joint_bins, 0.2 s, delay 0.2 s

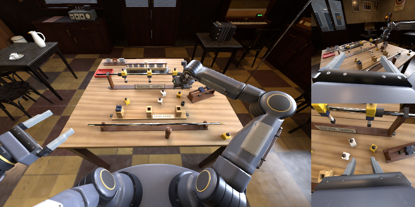R joints 30 51 70 87 101 -68 37, 608 -151 177, 46 10 -88, 21 -98 0, 45. L joints 35 -27 -38 127 56 89 49, 248 338 332, 85 -52 -12, -53 -84 -14, 110. Torso joints 485. Base. Head 0 50. Camera 49 0 675, 64 0 -77, 0 -100 0

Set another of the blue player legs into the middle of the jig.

141 132 133 109 136 126 93 98 128 128 128 128 128 128 128 255 128 128 128 128 128 128
